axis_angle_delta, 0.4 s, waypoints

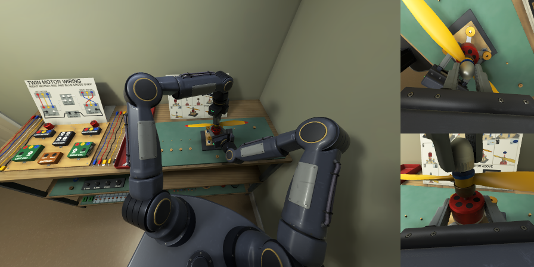R 545 115 115, 75 61 -26, 63 -77 0, 57. L 543 115 197, 0 0 -100, 95 -30 0, 27. Base. Head 20 52. Camera 45 27 716, 58 21 -79, 35 -94 0

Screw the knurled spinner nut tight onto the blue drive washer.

right position: 0.0 0.0 0.0; rotation: 0.49 0.25 -0.83 0.5; gripper: 4.7
left rotation: 0.01 0.00 -1.00 55.5; gripper: 0.0
base: 0.0 0.0 0.0
head: -1.0 -0.2
